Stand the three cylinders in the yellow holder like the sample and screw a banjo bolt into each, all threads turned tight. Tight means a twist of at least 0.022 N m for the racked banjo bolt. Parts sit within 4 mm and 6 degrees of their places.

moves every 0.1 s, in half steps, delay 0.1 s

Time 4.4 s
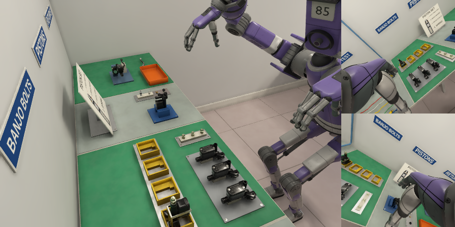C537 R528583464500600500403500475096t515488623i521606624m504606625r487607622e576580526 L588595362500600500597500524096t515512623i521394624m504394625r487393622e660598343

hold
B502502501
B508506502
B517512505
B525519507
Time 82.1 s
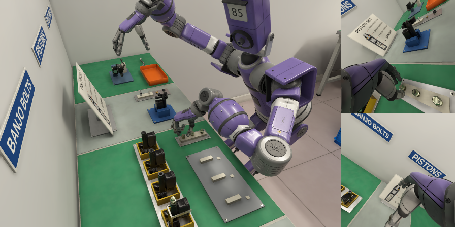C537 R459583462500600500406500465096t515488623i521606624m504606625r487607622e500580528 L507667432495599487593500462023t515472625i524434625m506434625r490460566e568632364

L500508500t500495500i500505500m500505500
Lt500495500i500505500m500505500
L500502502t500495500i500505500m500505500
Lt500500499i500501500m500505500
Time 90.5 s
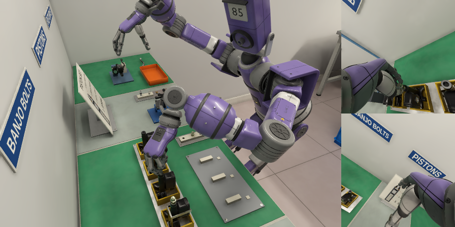C537 R459583462500600500406500465096t515488623i521606624m504606625r487607622e500580528 L486642364512598485567503574007t514464624i524441626m506444625r490457556e564616364

L502504500500524500500
L504504500500550500500e548502476
L506506498502580500500
L506504496502602500500
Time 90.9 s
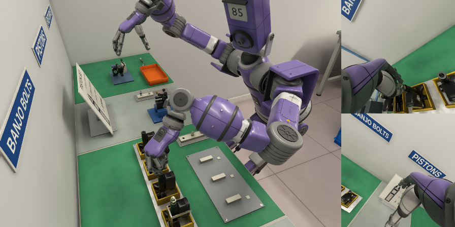C537 R459583462500600500406500465096t515488623i521606624m504606625r487607622e500580528 L486642364508598483583503555007t514464624i524441626m506444625r490457556e569617362

L506504496500612500500
L504504496500614500500
L504504496500612500500
L502504496500606502500
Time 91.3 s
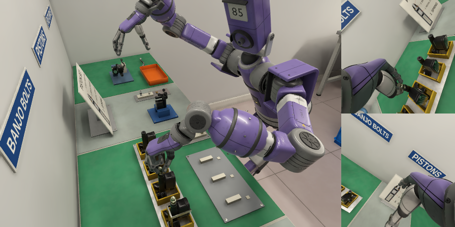C537 R459583462500600500406500465096t515488623i521606624m504606625r487607622e500580528 L486642364495598482599502488007t515464624i524441626m506444625r490457556e581619357

L500502496502576502500e478498506
L500502498502534500500
L502502500500508500500
Li498512496m500503499
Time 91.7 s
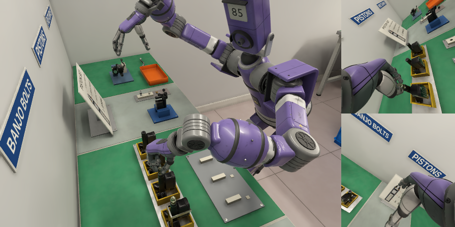C537 R459583462500600500406500465096t515488623i521606624m504606625r487607622e500580528 L486642363486598488579503439007t515464624i524441626m506444625r490457556e579620358

Lt503488496i498511496
L500504500500498500500t501494498i499505498m500501499
L500504500500496500500t500501500i499500500m500500499
L500502498500494498500i499498500m500499500
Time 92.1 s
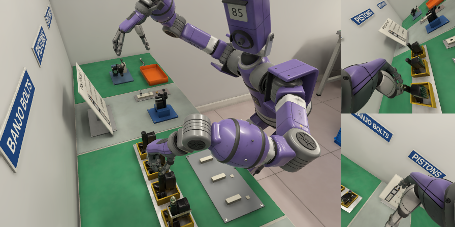C537 R459583462500600500406500465096t515488623i521606624m504606625r487607622e500580528 L486642363485598487579504439008t514465624i524441625m506444625r490457556e579620358

L500502498500490498500t501501500i500498500m500498500
L500504500500462498500t501502500i500498500m500497500
L500504502504422498500t501504500i500497500m500496500
L498502502506398498500t500505500i499495500m500493501r500502504
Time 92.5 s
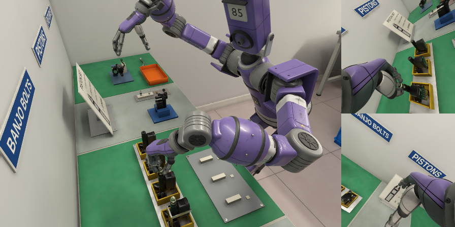C537 R459583462500600500406500465096t515488623i521606624m504606625r487607622e500580528 L486643363490598485590502457013t515467624i524438626m506441625r490457556e580620357

L496500502506390500500t500504500i500497500r500503506
L496502502506388500500i500499500m500497500r500503507
L496502500508384501500r500501506
L496502500506380503500e428486528
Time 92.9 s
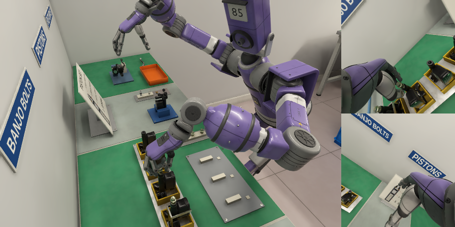C537 R459583462500600500406500465096t515488623i521606624m504606625r487607622e500580528 L486643364503599487593502535022t515471624i524434626m506435625r490460562e578618358

L498502500506378503500r500499503
L498502500504380504500i500501500e417488545
L498504502504380504500e420464551
L498504502502384504500e426432556
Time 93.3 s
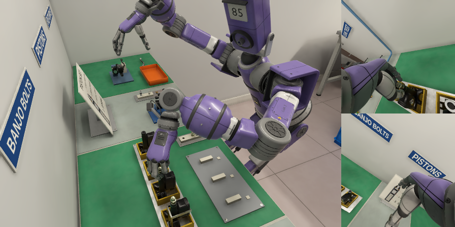C537 R459583462500600500406500465096t515488623i521606624m504606625r487607622e500580528 L486644364506600497532501595021t515471624i524435626m506435625r490460566e562616365

Re500500500 L500502500500380504500e431412568
Re500500500 L500500498497382506500e432418580
L502500498495394506500e439444581
L502502498496404504500e439468589
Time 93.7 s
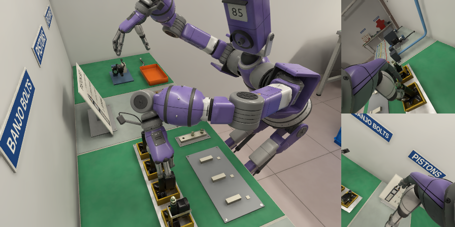C537 R459583462500600500406500465096t515488623i521606624m504606625r487607622e500580528 L485645364502600501449500586021t515471624i524436626m506435625r490460566e548600379

L500500498498430504500e446490575
L496496500498466504500
hold
hold
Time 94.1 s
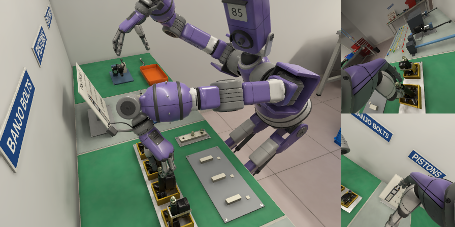C537 R459583462500600500406500465096t515488623i521606624m504606625r487607622e500580528 L485644364499600500419499558021t515471624i524436626m506435625r490460566e538597393

hold
hold
L500500500500502498500t500497500i500504500m500502501
L502500500500504500500t500495500i500506500m500504500
L500500500500506500500t500495500i500507500m500505500
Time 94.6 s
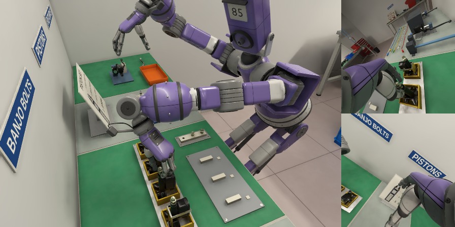C537 R459583462500600500406500465096t515488623i521606624m504606625r487607622e500580528 L485645364499600500419499558021t515471624i524436626m506435625r490460566e538597393

L500500498500506500500t500495500i500507500m500505500
L500500500500506500500t500496500i500507499m500505500
L500500500500512500500t500495500i500502499m500505500
L500500500500540500500t500501500m500505500
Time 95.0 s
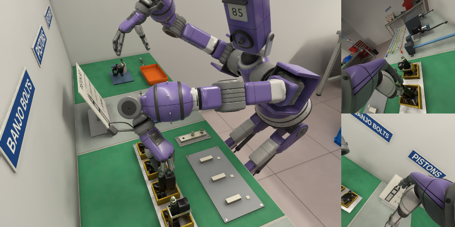C537 R459583462500600500406500465096t515488623i521606624m504606625r487607622e500580528 L485645364500600500421500562009t515466625i524443626m506441625r490460566e539596392

L500500500500570500500t501496499i499504499m500501499e554456451
L502500500500586500500t501491497i498508498m500503498r500500498
L502502502500602500500t501484495i498510498m500505497r500500497
L502502502502614500500t501484494i498509497m500506497e593504416
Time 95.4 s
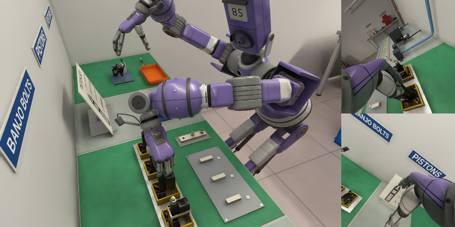C537 R459583462500600500407500465096t515488623i521606624m504606625r487607622e500580528 L485645364500600500455500590007t515465625i524445626m506443625r490460566e549589383

L504502502502618500500r500500497e599534412
L504502498500618502500t501486495i497509496m500507496r500500497
L504502498500622502500
L502500498500616500500m499507497r500500497
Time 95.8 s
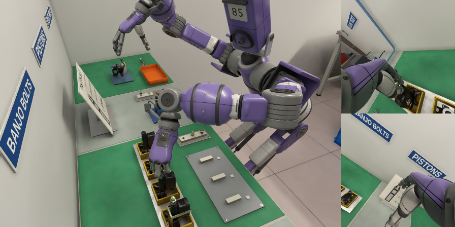C537 R459584461500600500407500465096t515488623i521606624m504606625r487607622e500580528 L486645364500600500540500592004t515463624i525446626m506443625r490459562e569592366

L502502498500610500500
L502502496502604500500
L502502496502598500500t501486495i498508497m500507497r500499497e529528486
L500502496502594500500
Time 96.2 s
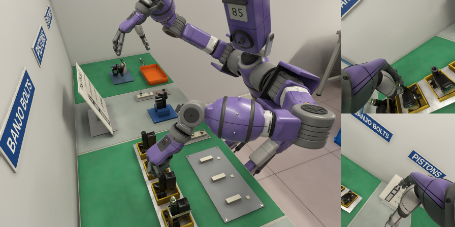C537 R459583462500600500406500465096t515488623i521606624m504606625r487607622e500580528 L486645364500600499591500542004t515463624i524446626m505443625r490459559e583600358

L498502494502594500500
Re502500500 L498500494502598500500t500486495r500499499e456552504
L500502496502598500500
L500502500502566502500
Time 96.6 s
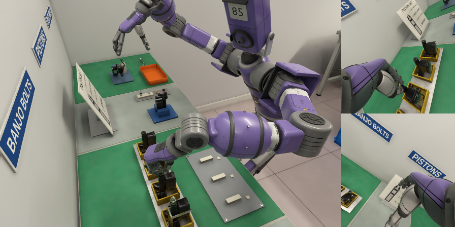C537 R459584462500600500406500465096t515488623i521606624m504606625r487607622e500580528 L486644363500600499593499464004t515464624i524446626m506444625r490458556e580607358

L500502502500526502500
Lt500488497i498507498m500506498r500499500
Lt500490497i498506498m500505498
hold
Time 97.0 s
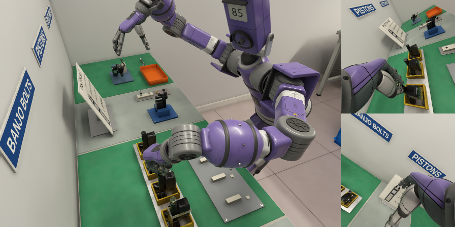C537 R459583462500600500406500465096t515488623i521606624m504606625r487607622e500580528 L486645363499600500579501438004t515463624i524446626m506443625r490457556e574610360

hold
L500502498500498498500t500494499i499504499m500503499
L500502498500494498500t500499500i500501500m500501500
L500502498500492500500t500501500i500499500m500499500
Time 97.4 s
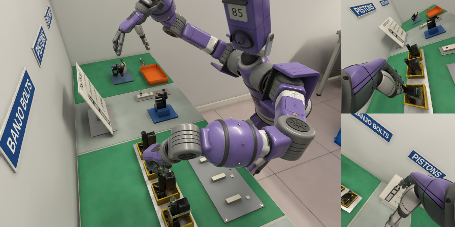C537 R459583462500600500406500465096t515488623i521606624m504606625r487607622e500580528 L486645363500600500579500439005t515464625i524445626m506443626r490457556e574610360

L500502498500486500500t500501500i500498500m500498500
L500502500500454500500t500502500i500498500m500498500
L500502500500420500500t500503500i500497500m500497500
L502500502500404500500t500505500i500493499m500496500r500501503
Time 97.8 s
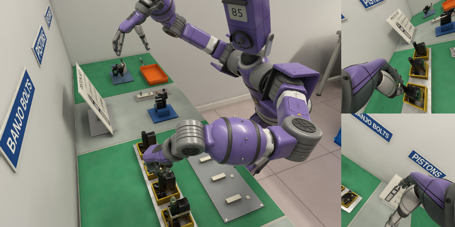C537 R459584462500600500406500465096t515488623i521606624m504606625r487607622e500580528 L486645363500600500592500461010t515466625i525442627m506440626r490457556e577610358

L502498502500404500500t500503499i499493498r500502506
L500498502500402500500i499494498r500503507
L498500502500398502500i499499500m501500500r500502506
L496500504500390502500i500501501r500501504e455472518
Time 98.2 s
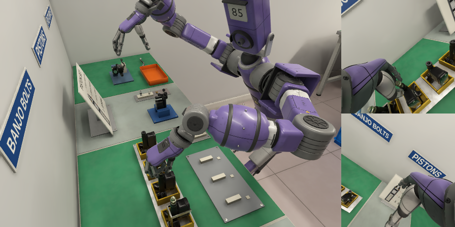C537 R459583462500600500406500465096t515488623i521606624m504606625r487607622e500580528 L487645363501600500595499532019t515469624i524435624m506437626r490460562e583606357

L496498502500386500500i500502501
L498498500500382500500t500500501i500502500
L498502500500378500500r500500501e404480550
L498502502500378498500
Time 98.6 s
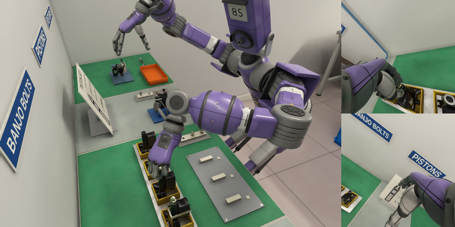C537 R459583462500600500406500465096t515488623i521606624m504606625r487607622e500580528 L486645364499600501549500587018t515469624i524437626m507437626r490460565e571602362

L498500504500378496500e402472576
L500504504502382496500e405458590
L498496500500394498500e419472589
L498494500498410500500
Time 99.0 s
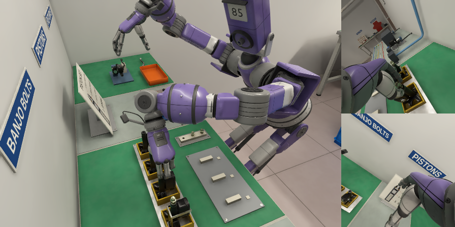C537 R459583462500600500406500465096t515488623i521606624m504606625r487607622e500580528 L486645364500600501454499589017t515469625i524437625m507437626r490460566e551596378

L500500500500420500500e434516576
L500502502500450500500
L498496502498482500500
L500500500
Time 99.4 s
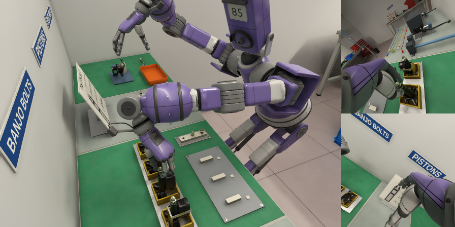C537 R459583462500600500406500465096t515488623i521606624m504606625r487607622e500579528 L485645364500600500419500558017t515469625i524437625m507437626r490460566e539597392

L500500498500500500500
hold
Lt500497500i500502500m500503500
L500500500500502500500t500494500i500505500m500506500
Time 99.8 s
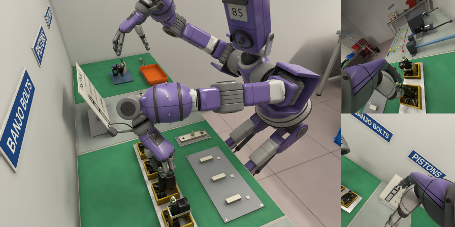C537 R459583462500600500406500465096t515488623i521606624m504606625r487607622e500579528 L485645364500600500419500558017t515469625i524437625m507437626r490460566e538597393

L500500500500504500500t500494500i500505500
L500500500500506500500t500494500i500505500m500506500
L500500500500512500500t500499499i500506500m500502499
L500500500500538500500t501494498i499503499m500503498e532468471
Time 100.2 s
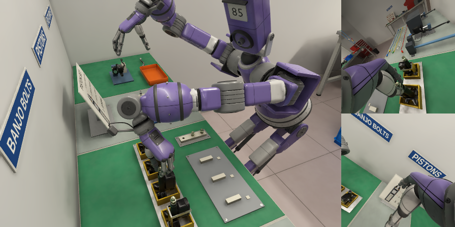C537 R459583462500600500406500465096t515488623i521606624m504606625r487607622e500579528 L485645364500600500421500561008t515465625i524442626m507443626r490460566e539597392

L500502500500566500500t501488496i499504498m499505497r500499498
L502500500500586500500t502483494i498506497m499508496r500500497
L502500500502602500500m499507497
L504502500502614500500r500500497e592498418
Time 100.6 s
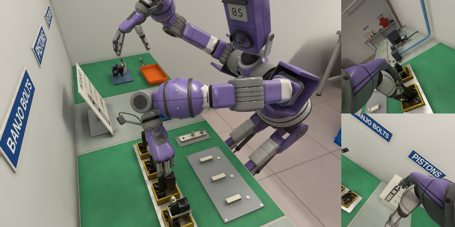C537 R459583462500600500406500465096t515488623i521606624m504606625r487607622e500580528 L485645364500600500462500592006t515463624i524443626m506443625r490460564e548590383

L504502500502618500500t501486495m500507497r500500497e597528414
L502500498500622502500
L502500498500620502500i498507497r500500497
L502502498500618500500
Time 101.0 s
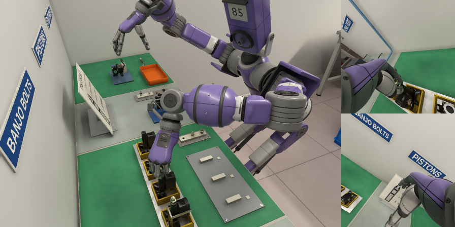C537 R459583462500600500407500465096t515488623i521606624m504606625r487607622e500579528 L486645364500600500536500593005t515463624i524443626m506443625r490460561e568592367

L502502498500612500500
L502502496502604500500r500499498
L502500496502600500500e533526485
L500500496502594502500
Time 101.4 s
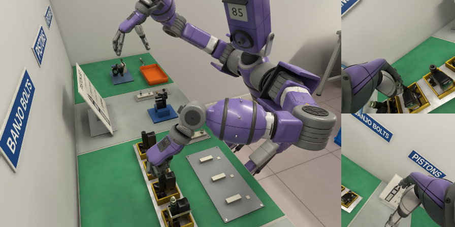C537 R459583462500600500406500465096t515488623i521606624m504606625r487607622e500579528 L486645364501600500596499527006t515463624i523442625m506443625r490459558e583600358

L498502496502592502500t500486496r500499499
Re500500498 L498500496502596500500e460548503
L498500496500598500500e435554513
L498502498500572502500t500486495r500499499
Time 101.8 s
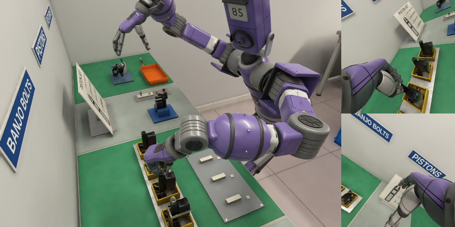C537 R459583462500600500406500465096t515488623i521606624m504606625r487607622e500580528 L486645363500600500591500459006t515463625i523442625m506443625r490458557e581607358

L500502502500534500500
hold
L500502500500500500500
hold
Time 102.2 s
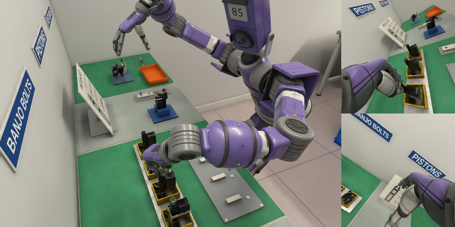C537 R459583462500600500406500465096t515488623i521606624m504606625r487607622e500579528 L486645363500600500579500438006t515463624i523442625m506443625r490457556e574611360

hold
L500500498500498498500t500488496i499507498
L500500498500494498500t500495498i500503499m500503499
L500502500500492500500t500501500i500499500m500499500
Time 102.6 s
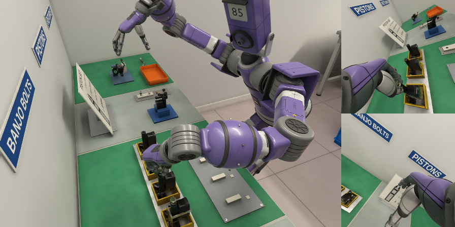C537 R459583462500600500406500465096t515488623i521606624m504606625r487607622e500580528 L486645363500600500579500439006t515463624i523442625m506443625r490457556e574611360

L502502500500486500500t500501500
L502500500500454500500t500501500i499498500m500498500
L502500500500420500500t500502500i500498500m500498500
Re500502500 L502500502500406500500t500504500i500496500m500496500e547480488
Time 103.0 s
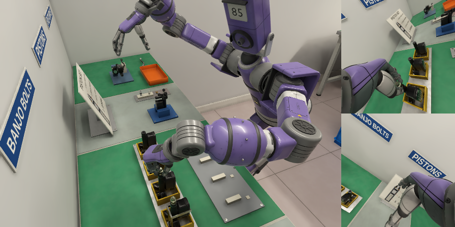C537 R459584462500600500406500465096t515488623i521606624m504606625r487607622e500580528 L486645363500600500592500461010t515465625i523440626m506441626r490457556e578611358

L500500502500404500500i500496500
L498500502500402500500
L498500502500396500500
L498498502500390502500i500502500r500501504e455472518
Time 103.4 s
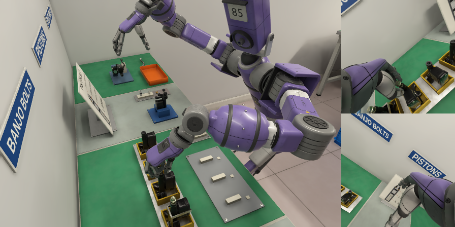C537 R459583462500600500406500465096t515488623i521606624m504606625r487607622e500580528 L486645363501600500595499531018t515469625i523436626m506437626r490457556e583607357

L498498502500384502500r500503506
L498498502500382500500r500503507
L498500502500380498500r500501505e402480550
L498502502500378498500r500500504
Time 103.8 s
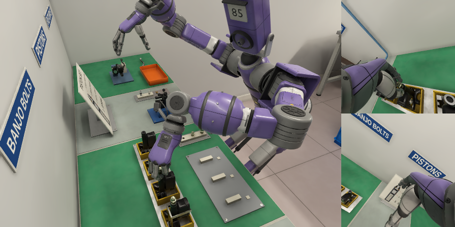C537 R459583462500600500406500465096t515488623i521606624m504606625r487607622e500580528 L486645364499600501539500592017t515469625i523438626m506437626r490460562e571602362

L498504502500378496500e400472577
L498504504502378496500r500500502e403458592
L498494502500392500500e419470587
L498496502498408500500
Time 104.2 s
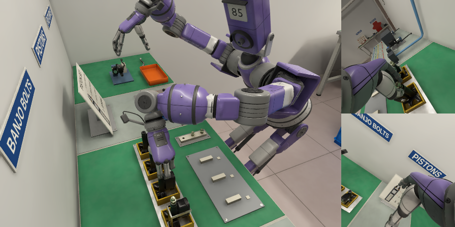C537 R459584462500600500406500465096t515488623i521606624m504606625r487607622e500580528 L486646364500600501463499593017t515469625i523438626m506437626r490460565e551596377

L500502500500422498500e434516578
L498502500500452498500
hold
L502500500500498500500
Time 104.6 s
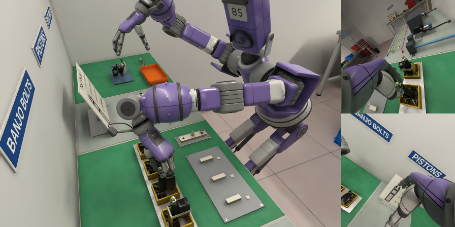C537 R459583461500600500406500465096t515488623i521606624m504606625r487607622e500579528 L485645364500600500419500559017t515469625i523438626m506437626r490460566e538597393

hold
hold
L498500500500502500500t500497500i500503500m500503500
L500500500500504500500t500494500i500506500m500506500
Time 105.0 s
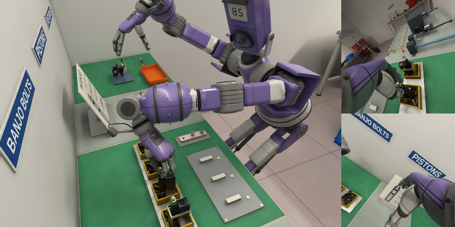C537 R459583462500600500406500465096t515488623i521606624m504606625r487607622e500580528 L485645364500600500419500558017t515469625i523438626m506437626r490460566e538598393

L500500500500506500500
L500500500500514500500t500495500i500506500m500506500
L500500500500540500500t500500499i500501499m500506499e536466469
L502500500500568502500t500497499i500503499m500502499
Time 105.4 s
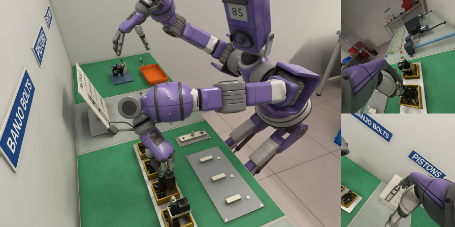C537 R459583462500600500406500465096t515488623i521606624m504606625r487607622e500580528 L485645364500600500422500563008t515465625i524442626m506443626r490460566e539596391

L502502500500588500500t501491497i499505498m500503497r500500499
L502502500500602500500t501485496i498508498m500504497r500500497
L502502500502614500500t502482494i498509497m499506497e592500420
L502502500502618500500r500500497e595530416
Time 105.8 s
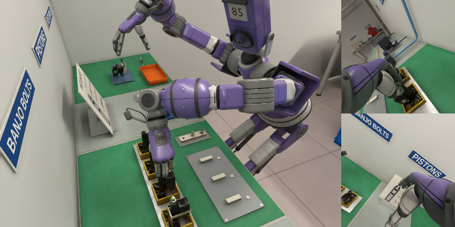C537 R459583462500600500406500465096t515488623i521606624m504606625r487607622e500580528 L486645364500600500484500599006t515464625i524442626m507444625r490460564e553588379

L502500498500620500500t502485495r500500497
L502500498500618502500i498510496
L502500498502618502500r500500497
L504502498502612500500
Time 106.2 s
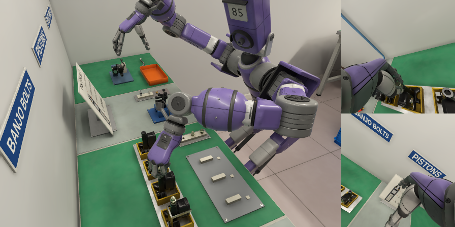C537 R459583462500600500406500465096t515488623i521606624m504606625r487607622e500580528 L486645364500600500566500575004t515463624i524443626m505445625r490460561e573594363

L502502496500604500500r500499497
L500502496500598500500e527524488
L500502496502594500500
L500500496502594500500r500499498
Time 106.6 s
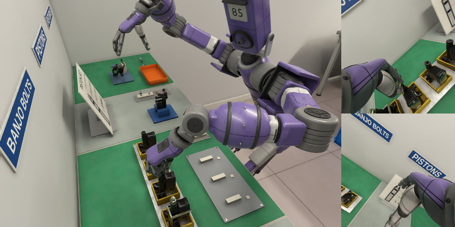C537 R459584462500600500406500465096t515488623i521606624m504606625r487607622e500580528 L486645363500600499600500508004t515463624i525443626m505445625r490459558e584601358

Re500500502 L498500496502596500500e460546503
L498500498500598502500e437554513
L498502500502570502500
L500502502500528500500
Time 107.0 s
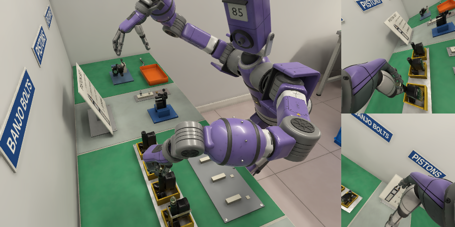C537 R459583461500600500407500464096t515488623i521606624m504606625r487607622e500579528 L486645363499600500583501444004t515463624i525443626m505445625r490458556e577610359

hold
hold
L500500500500500500500
hold
Lt500491497i498506498m500503499r500499500
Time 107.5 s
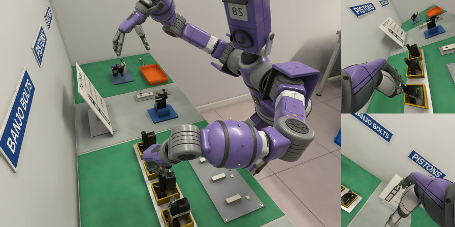C537 R459583462500600500406500465096t515488623i521606624m504606625r487607622e500579528 L486645363499600500579501439004t515463624i525443626m505445625r490458556e574611360

L500500498500496500500t500498500i500501500m500501500r500499500
L500500498500494500500t500501500i500499500m500499500r500501500
L500500500500492500500t500502500i500499500m500499500r500501500
L500502500500478500500i500498499m500498499
L500502500500442498500t500502500i500498500m500497500
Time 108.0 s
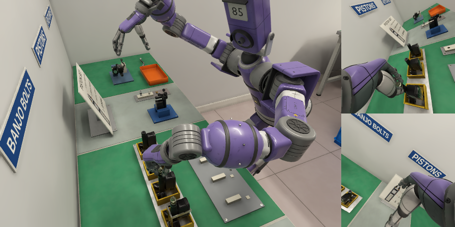C537 R459583462500600500406500465096t515488623i521606624m504606625r487607622e500579528 L486645363500600500581501441007t515465625i525441626m505444625r490458556e575611359

L502500500500414498500t500504500i499495500m500494500r500501503
L502498502500404500500t500503500i499496500r500501505
L500498504500402502500i499497499m501497500r500501505e524480498
L500500504500402502500i499500499r500501506
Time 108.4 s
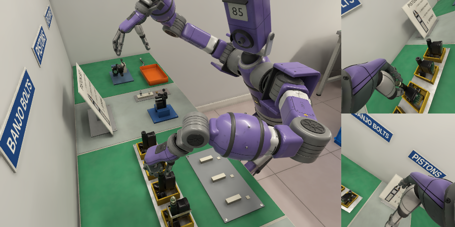C537 R459583462500600500406500465096t515488623i521606624m504606625r487607622e500579528 L486645363501600500600499492016t515468625i524436626m505439625r490459559e583609357

L498500502500394500500i500501500r500500505
L498500502500388500500r500500504e448474520
L498500500500384500500i500501500
L498498500500382500500e413476541
